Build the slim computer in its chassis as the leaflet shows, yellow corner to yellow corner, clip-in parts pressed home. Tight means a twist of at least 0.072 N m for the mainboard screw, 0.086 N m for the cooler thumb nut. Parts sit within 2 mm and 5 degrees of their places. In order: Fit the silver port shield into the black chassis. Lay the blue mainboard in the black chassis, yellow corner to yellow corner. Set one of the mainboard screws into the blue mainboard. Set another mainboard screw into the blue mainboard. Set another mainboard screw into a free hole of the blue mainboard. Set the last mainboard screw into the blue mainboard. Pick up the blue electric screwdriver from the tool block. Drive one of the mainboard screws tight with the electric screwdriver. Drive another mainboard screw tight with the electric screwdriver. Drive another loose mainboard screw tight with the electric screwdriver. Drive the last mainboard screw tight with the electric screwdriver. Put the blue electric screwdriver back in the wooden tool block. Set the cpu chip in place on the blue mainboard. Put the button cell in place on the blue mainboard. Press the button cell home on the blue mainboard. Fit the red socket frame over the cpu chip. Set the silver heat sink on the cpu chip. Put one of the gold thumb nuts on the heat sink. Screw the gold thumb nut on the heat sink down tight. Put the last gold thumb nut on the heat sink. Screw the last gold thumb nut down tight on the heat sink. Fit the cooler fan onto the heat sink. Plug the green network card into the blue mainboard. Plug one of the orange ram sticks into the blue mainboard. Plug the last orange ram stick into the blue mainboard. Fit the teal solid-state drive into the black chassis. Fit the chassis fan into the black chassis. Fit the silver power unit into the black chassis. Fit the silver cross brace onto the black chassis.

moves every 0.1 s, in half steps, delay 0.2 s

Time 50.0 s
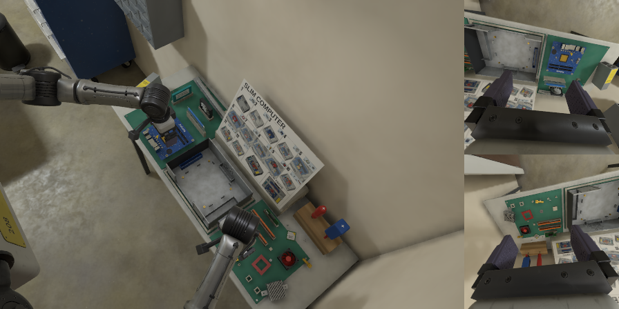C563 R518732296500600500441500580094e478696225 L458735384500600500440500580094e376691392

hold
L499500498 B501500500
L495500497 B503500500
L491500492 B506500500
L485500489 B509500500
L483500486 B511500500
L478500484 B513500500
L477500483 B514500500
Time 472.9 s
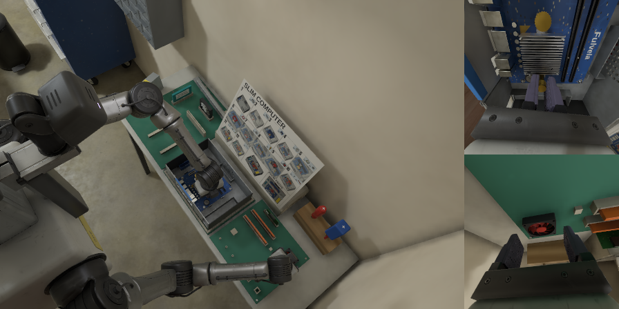C563 R572802292535590526440500580072e475772274 L498799355500600500592500538014e444707397

L500500500500610500500e505492496
L500500500500610500500
L500500500500608500500
L499500498500608500500e502496499
L500500500499608498500
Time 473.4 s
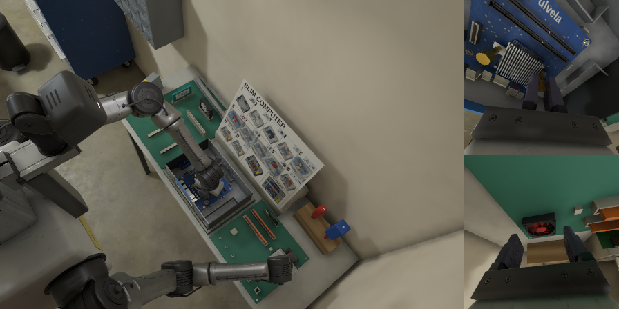C563 R572802292535590526440500580072e475772274 L498799355500600500584500446015e445706396

L500500500499610498500e503494497
L500500500500610500500
L500500500502602499500
L500500500500566500500
L500500500500526500500
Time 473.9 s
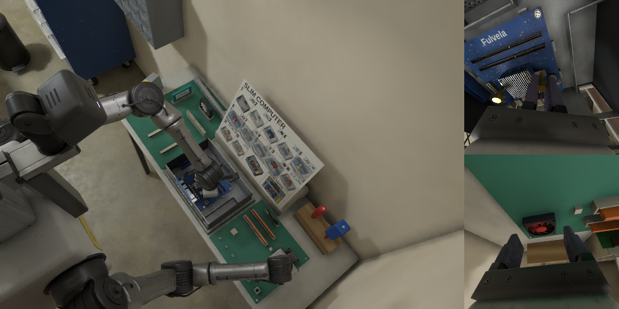C563 R572802292535590526440500580072e475771274 L498799355500600500504500400015e445705396

L500500500
hold
L500500500500500500510
hold
hold
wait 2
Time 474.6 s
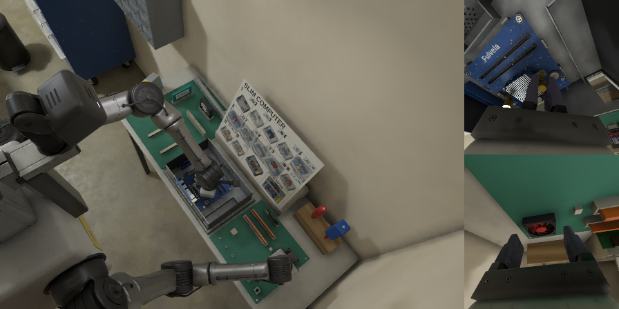C563 R572802292535590526440500580072e475771274 L498799355500600500484500401014e445705396

hold
L498496501
L497478503500498500500e499476508
L488458508500494500500
L464450529500476500500
L436454548500458500500
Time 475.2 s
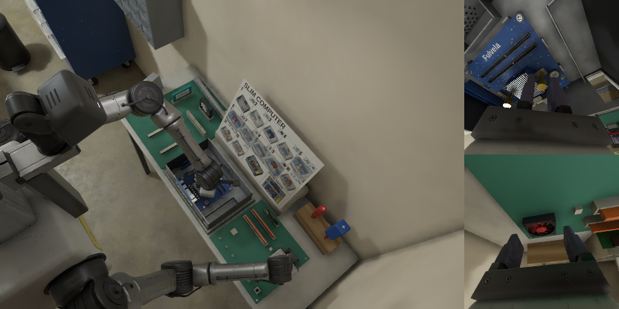C563 R572802292535590526440500580072e475772274 L498798355500600500484500401024e445704396

L418458561500446500500e441450575
L412460560500444500500e434448573
Re500500500 L413458562498442501500e427454569
L413458562498442501500e410474573
L412458563500442500500e396490575
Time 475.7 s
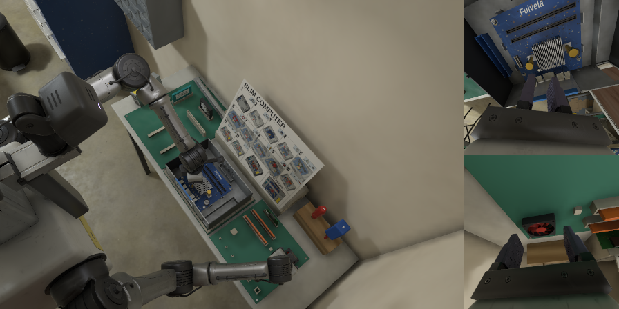C563 R572802292535590526440500580072e475773274 L484786365501600500515500401024e434691412

L411462562501444502500
L413460562500444503500
L416458562498442501500
L413460562500442500500
L416462559500446500500e374498532
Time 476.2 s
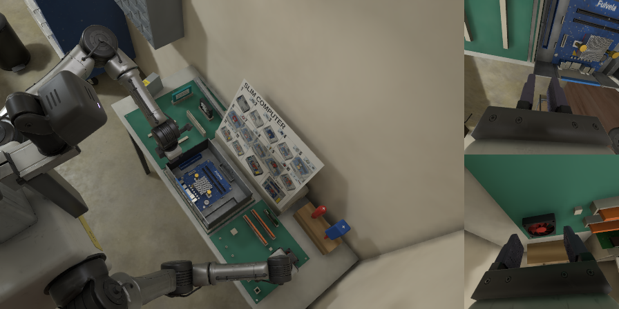C563 R572802292535590526440500580072e475772274 L459774383501600500566500425024e407685430

L433470548500456503500e391506524
L452478534500468503500e427502510
L478488517500484500500
hold
L500500500
